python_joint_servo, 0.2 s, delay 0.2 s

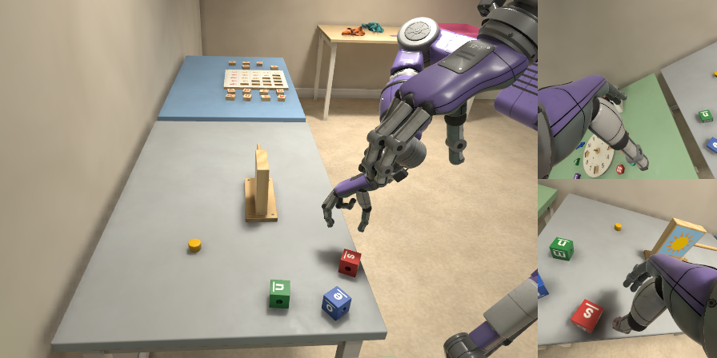R joints -41 115 29 129 27 -57 132, 434 -281 92, 8 23 -97, 81 -59 -7, 57, tips 15 11 124, 24 83 125, 6 83 125, -10 40 67. L joints 117 13 -49 90 50 -115 54, 555 23 451, 0 0 -100, -100 0 0, 96, tips 15 12 123, 21 -106 124, 4 -106 125, -13 -107 122. Torso joints 429. Base. Camera 829 333 655, -25 -81 -53, -96 28 4
right.servo_j([-0.723, 2.002, 0.513, 2.258, 0.470, -1.004, 2.301])
right.gripper.move(0.057)
right.move_thumb(0.015, 0.011, 0.124)
right.move_index(0.024, 0.083, 0.125)
right.move_middle(0.006, 0.083, 0.125)
right.move_ring(-0.010, 0.040, 0.067)
left.servo_j([2.041, 0.232, -0.858, 1.564, 0.881, -2.007, 0.944])
left.gripper.move(0.096)
left.move_thumb(0.015, 0.012, 0.123)
left.move_index(0.021, -0.106, 0.124)
left.move_middle(0.004, -0.106, 0.125)
left.move_ring(-0.013, -0.107, 0.122)
torso.move(0.429)
base.move(0.000, 0.000, 0.000)

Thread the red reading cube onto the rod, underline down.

right.servo_j([-0.903, 2.443, 0.658, 2.175, 0.689, -1.308, 2.461])
right.move_index(0.024, 0.082, 0.126)
left.servo_j([2.041, 0.230, -0.858, 1.565, 0.881, -2.008, 0.946])
